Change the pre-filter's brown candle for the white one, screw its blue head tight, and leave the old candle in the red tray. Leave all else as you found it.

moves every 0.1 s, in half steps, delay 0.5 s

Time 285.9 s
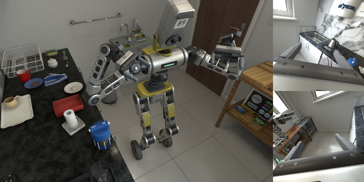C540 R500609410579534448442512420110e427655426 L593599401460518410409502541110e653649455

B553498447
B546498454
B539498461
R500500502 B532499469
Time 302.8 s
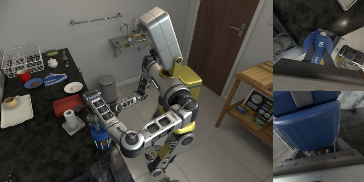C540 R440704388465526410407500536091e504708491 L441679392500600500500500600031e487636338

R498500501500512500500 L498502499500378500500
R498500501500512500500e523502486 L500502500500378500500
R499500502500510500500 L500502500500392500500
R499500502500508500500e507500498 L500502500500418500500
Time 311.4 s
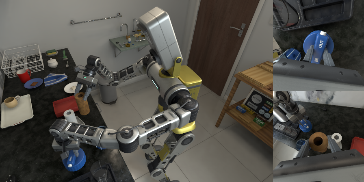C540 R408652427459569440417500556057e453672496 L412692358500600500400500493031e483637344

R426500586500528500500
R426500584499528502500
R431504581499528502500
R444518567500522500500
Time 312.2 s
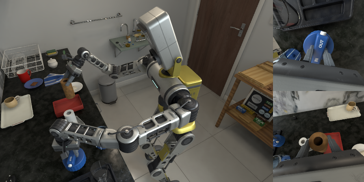C540 R378652461439569460445500584057e454666509 L412692358500600500400500493031e483637344

R500580500
R501552498
hold
hold
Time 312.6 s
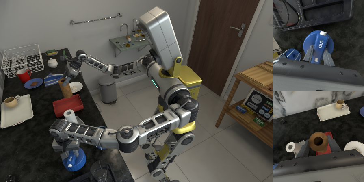C540 R372664468436569465452500588057e457671512 L412692358500600500400500493031e483637344

R502498501
R502506501
R500538500
R500568500
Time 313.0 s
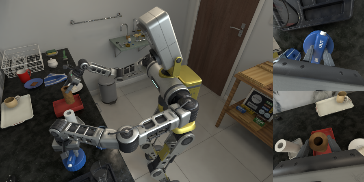C540 R371675468436569466452500588057e461676513 L412692358500600500400500493031e483637344

R500564500e524530497
R500540500500500500533
R500518500
hold
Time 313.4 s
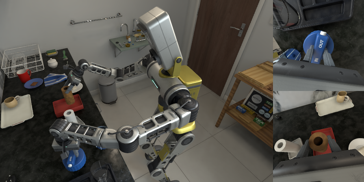C540 R372681468436569465452500588057e463678513 L412692358500600500400500493031e483637344

hold
hold
hold
R513460506
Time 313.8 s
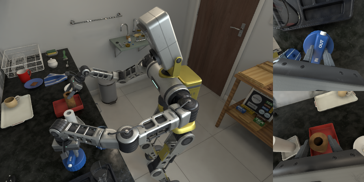C540 R371688468436569465452500588091e466682513 L412692358500600500400500493031e483637344

R524424505500498500500
R534430479499488502500
R538462445500476500500
R541486421501470498500
R544492411500466500500e490506472
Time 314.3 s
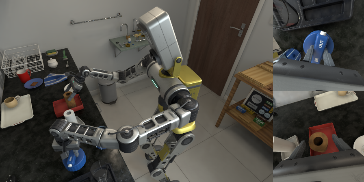C540 R373683469436569465452500588090e466681514 L412692358500600500400500493031e483637344

R547498408500464500500e492508466
R545498409498464499500e490504465
R541498414500466500500e487502467
R538498424500470500500
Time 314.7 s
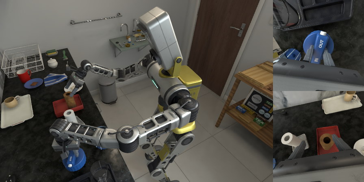C540 R380675459442569457440500580090e463678513 L412692358500600500400500493031e483637344

R526498449500480500500
R514498475498490499500
R505500491498494499500
R501500498500498500500
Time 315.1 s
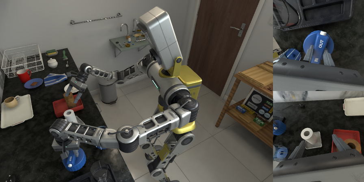C540 R391675437457569442420499560090e461679506 L412692358500600500400500493031e483637344

R500500500
hold
R498504499
R488526486
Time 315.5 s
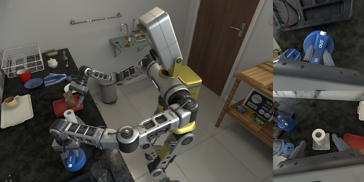C540 R393675432462569438415500553090e460679503 L412692358500600500400500493031e483637344

R480548471
R477554466
R480544469
R483532474
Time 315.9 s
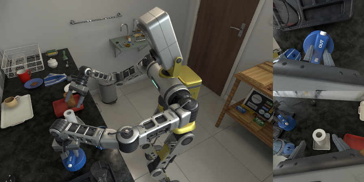C540 R393675432461569439415500553090e460679503 L412692358500600500400500493031e483637344

R486524479
R491514489
hold
hold
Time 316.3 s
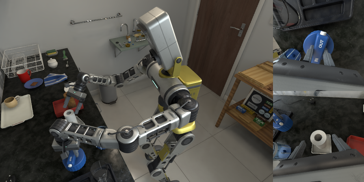C540 R389685425461569439415500553090e460681498 L412692358500600500400500493031e483637344

R502500501500500500461
R500500500
hold
hold
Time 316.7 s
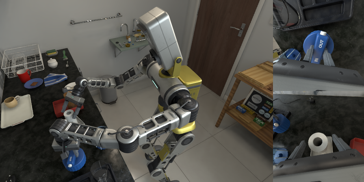C540 R387688423461569439415500553090e460682496 L412692358500600500400500493031e483637344

R500492500
R501454498
R503414497e475470486
R517404491500496500500
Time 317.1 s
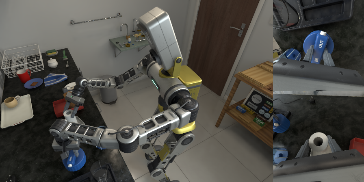C540 R387688423461569439415500553058e460682496 L412692358500600500400500493031e483637344

R536418480500492500500
R559440466500486500500
R577456453500482500500
R588464445500480500500
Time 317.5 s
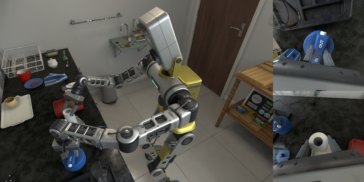C540 R388676422461569439415500553058e457678495 L412692358500600500400500493031e483637344

R592466445500478500500e499502468
R592468447498478499500
R592472447498480499500
R592482445500478500500
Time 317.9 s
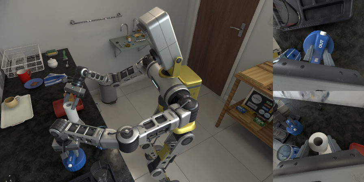C540 R401664414468569435410499544058e454674492 L412692358500600500400500493031e483637344

R595492443500478500500
R595498443501478498500
R589500448501480498500e512510455
R556500467500486500500
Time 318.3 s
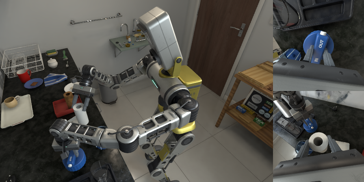C540 R421658402478569430404500530058e453674485 L412692358500600500400500493031e483637344

R521500487
hold
hold
R500540500
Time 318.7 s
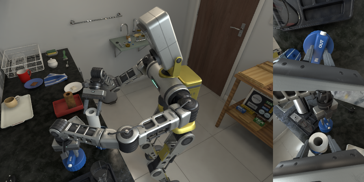C540 R440658391489569428401500515058e455675476 L412692358500600500400500493031e483637344

R498580499
R498598499
R500594500
R502578501e537540524
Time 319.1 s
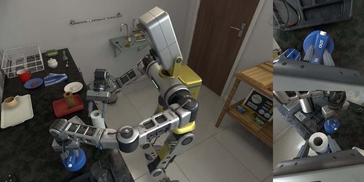C540 R441658390490569428401500513058e455676475 L412692358500600500400500493031e483637344

R499558502
R500542500
R500534500
R500520500
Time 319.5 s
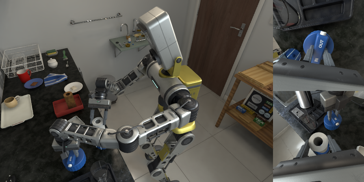C540 R441676390490569428401500513058e462685482 L412692358500600500400500493031e483637344

hold
hold
R500500500500500500540
R500500500500500500540
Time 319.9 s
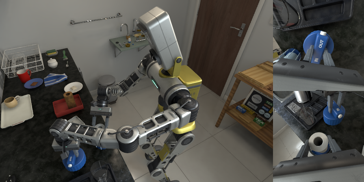C540 R441687390490569428401500514058e467690485 L412692358500600500400500493031e483637344

R500500500500500500535
hold
hold
hold
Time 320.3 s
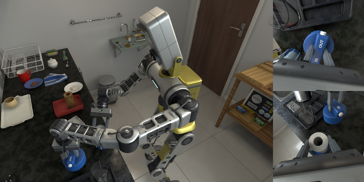C540 R441687390490569428401500513075e467690485 L412692358500600500400500493031e483637344

R500502500498502499500
R499514498489510503500
R497526497481518509500 L503492505
R497530497476520509500 L517462520500494500500
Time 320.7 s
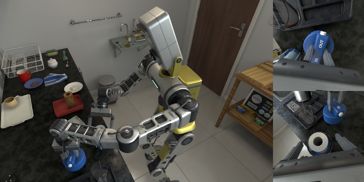C540 R441687390490569428401500513110e467690485 L412692358500600500400500493031e483637344

R497530495474520509500 L533426537500486500500
R497530497474522509500 L540408546500482500500
R497530497474522509500 L542410548500482500500
R497530497474522509500 L547422552501484498500
R497530497474522509500 L551438558501484498500
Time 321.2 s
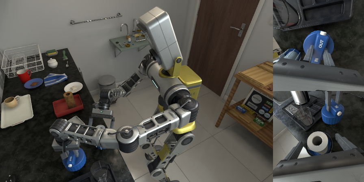C540 R440692389480559422403498524110e475696489 L413689360500600500400500492031e484636343

R499528498476520509500 L559460566501484498500
R498526499481518509500e588522479 L564480576500482500500e506486494
R498516501486512506500e573516474 L569494582500482500500e505476497
R499508502493508504500e540506485 L566498577501484498500e503476503
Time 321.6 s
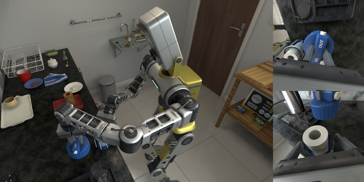C540 R439698389465544417407498538110e491704493 L421673369499600500402499480031e486628339

R500504500e512502495 L542500548e499486504
R501502498e503500497 L516500517
Re501500498
R500500500500500500460
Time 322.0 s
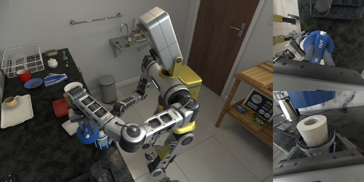C540 R439703388452528417414500550110e507708490 L434665384499600499405499468031e488624337

R499500502500500500460
R500500500501500498460
R500500500500500500490
R500500500500500500490
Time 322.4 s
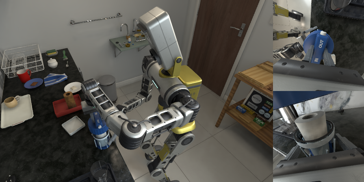C540 R439704388449526418415500552110e509708489 L441665392500600500407500463031e488622338

R500500500500500500490
hold
hold
hold
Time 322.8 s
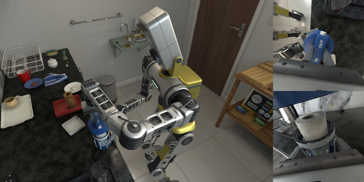C540 R439704388449526418415500552091e509708489 L441665392500600500407500463031e488622338

hold
L499526502
L499550502
L500556500
L500544500
L500534500
L500526500500502500500
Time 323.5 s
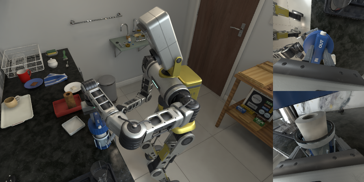C540 R439704388449526418415500552091e509708489 L441667392500600500407500463031e487623338

R500500500500498500500 L498514499502516501500
R500500500501496498500e498500499 L501506498500534500500
R500500500501494498500e498500499 L501506498502556501500
R500500500500494500500e494500505 L501506498500574500500
